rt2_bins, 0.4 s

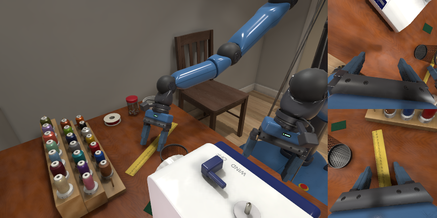R 827 -169 769, 52 25 -82, 43 -90 0, 63. L 673 156 846, 34 -4 -94, 52 -83 23, 94. Camera 1064 313 1251, -45 -72 -53, -83 55 -6

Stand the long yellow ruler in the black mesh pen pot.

0 128 128 128 128 128 128 185 128 128 128 128 128 128 0
